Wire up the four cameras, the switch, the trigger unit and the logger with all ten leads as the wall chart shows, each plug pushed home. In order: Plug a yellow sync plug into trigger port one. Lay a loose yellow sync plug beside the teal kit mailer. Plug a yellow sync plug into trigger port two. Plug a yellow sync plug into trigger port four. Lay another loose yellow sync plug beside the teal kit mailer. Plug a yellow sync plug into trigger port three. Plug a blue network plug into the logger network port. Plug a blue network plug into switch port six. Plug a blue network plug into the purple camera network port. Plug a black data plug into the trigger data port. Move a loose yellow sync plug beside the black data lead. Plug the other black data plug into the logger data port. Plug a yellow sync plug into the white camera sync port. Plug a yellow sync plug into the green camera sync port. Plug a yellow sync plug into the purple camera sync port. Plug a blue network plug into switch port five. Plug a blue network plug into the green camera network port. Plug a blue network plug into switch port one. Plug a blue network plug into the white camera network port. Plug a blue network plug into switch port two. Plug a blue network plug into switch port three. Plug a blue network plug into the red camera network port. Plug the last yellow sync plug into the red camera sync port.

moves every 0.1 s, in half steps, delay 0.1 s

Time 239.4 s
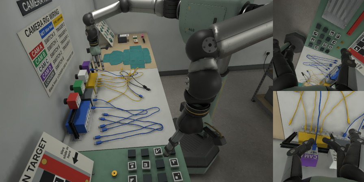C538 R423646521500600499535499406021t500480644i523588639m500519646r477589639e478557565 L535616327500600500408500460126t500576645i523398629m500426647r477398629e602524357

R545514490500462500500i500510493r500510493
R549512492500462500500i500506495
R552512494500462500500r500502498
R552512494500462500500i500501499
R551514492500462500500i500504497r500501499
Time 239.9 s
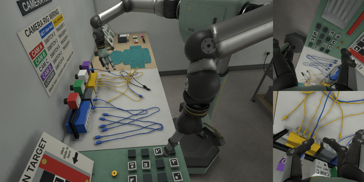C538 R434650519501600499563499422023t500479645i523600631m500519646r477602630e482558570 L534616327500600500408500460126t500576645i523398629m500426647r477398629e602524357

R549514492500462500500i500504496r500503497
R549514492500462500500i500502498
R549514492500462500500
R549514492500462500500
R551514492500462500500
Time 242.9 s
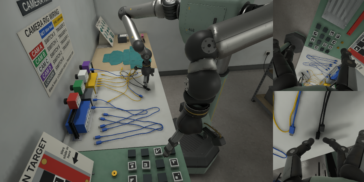C538 R512682506500600500528500596023t500479645i523603629m500520646r477600631e478571561 L535616327500600500408500460126t500576645i523398629m500426647r477398629e602524357

R512506499
R506500501500498500500
R502498502
hold
hold
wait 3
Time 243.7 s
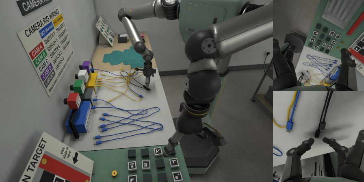C538 R514684505500600500523500597023t500479645i523603629m500520646r477600631e477573560 L535616327500600500408500460126t500576645i523398629m500426647r477398629e602524357

hold
R500500500
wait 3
R509514495500502502500
R513530488500504502500
R511534489500504500500
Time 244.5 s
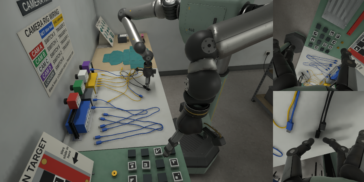C538 R514685505500600500524500597023t500479645i523603629m500520646r477600631e477574558 L535616327500600500408500460126t500576645i523398629m500426647r477398629e602524357

R507528491500504500500
R506526497
R502522502
R491514507
R485506510
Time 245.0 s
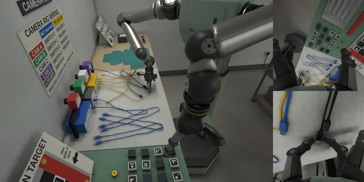C538 R515693503500600500526500596023t500479645i523603629m500520646r477600631e476579553 L535616327500600500408500460126t500576645i523398629m500426647r477398629e602524357

R481502512
R483502512m500501501
R489502507t500499501
R497502504
hold
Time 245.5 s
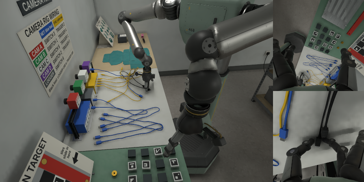C538 R512694505500600500526500596022t500479644i523603629m500519646r477600631e477577557 L535616327500600500408500460126t500576645i523398629m500426647r477398629e602524357

Rt500498501m500502501
hold
hold
R498502502
R497500504t500500501m500500501r500502498
Rt500504500m500496500
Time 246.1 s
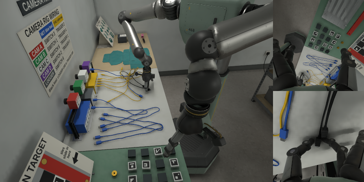C538 R511694505500600500526500596023t500479645i523603629m500519646r477600631e477577557 L535616327500600500408500460126t500576645i523398629m500426647r477398629e602524357

Rt500505500m500495500
Rt500506500m500495500
Rt500505500m500495500
Rt500503500m500499500
Rt500505498i500498502m500492497r500502498
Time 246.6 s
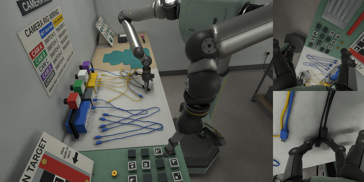C538 R511694505500600500526500596014t500483645i523603629m500515647r477599632e477576558 L535616327500600500408500460126t500576645i523398629m500426647r477398629e602524357

Rt500511495i500494505m500483492r500499501
R502498502t500515493i500494505m500477489r500496503
R500482500i500494505m500479490r500494505
R500464498500502500500i500494505m500478490r500494505
R497462494500512500500i500494505r500493505
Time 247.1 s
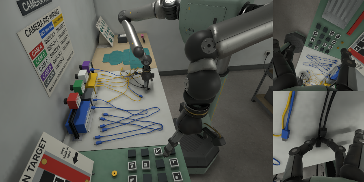C538 R511691505500600500526500596011t500485644i523596634m500513646r477595636e477576558 L534616327500600500408500460126t500576645i523398629m500426647r477398629e602524357

R495472489500524500500i500493505r500496503
R492478483500532500500e490492483
R491478479500536500500
R489482479500536500500i500498501r500500499
R490488481500538500500i500497501r500499500
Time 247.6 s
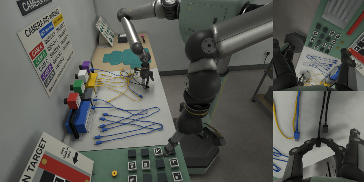C538 R508684501500600500551500586010t500485644i523589640m500513646r477589640e476573557 L535616327500600500408500460126t500576645i523398629m500426647r477398629e602524357

R492494483500538500500
R492496481500536500500i500496502r500494503
R489496479500536500500i500494503
R489496479500538500500i500494503r500494503
R490496481500538500500i500495502r500495503
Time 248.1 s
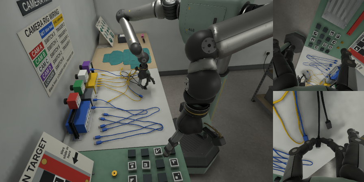C538 R505683496500600500577500563010t500485644i523582643m500513646r477583643e475573554 L535616327500600500408500460126t500576645i523398629m500426647r477398629e602524357

R488496481500536502500
R488494481500536502500
R486494482500538500500e492496481
R480494484500538500500e492492485
R474492487500536500500
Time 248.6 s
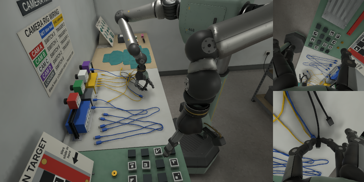C538 R501682491499600500595501532010t500485644i523578645m500513646r477579645e473574549 L535616327500600500408500460126t500576645i523398629m500426647r477398629e602524357

R471490494500536500500
R468490498500538500500
R457486507500538500500
R445482513500538500500
R437482516500538500500
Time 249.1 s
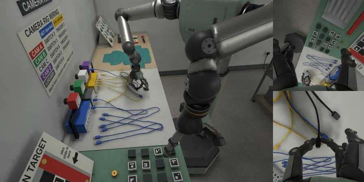C538 R491679490500600500600500498010t500485644i523578645m500513646r477579645e473571551 L535616327500600500408500460126t500576645i523398629m500426647r477398629e602524357

R436482518500536500500
R438480518500536500500
R438480518500538502500
R437480516500538502500
R437482516500536500500
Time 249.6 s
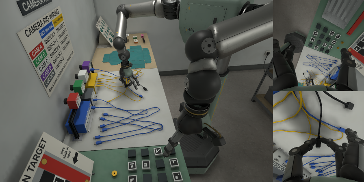C538 R475675494500600500594500466010t500485644i523578645m500513646r477579645e476567558 L535616327500600500408500460126t500576645i523398629m500426647r477398629e602524357

R437482516500536500500
R438480518500538502500
R435478516500538502500
R437480516500536500500
R437480516500538500500
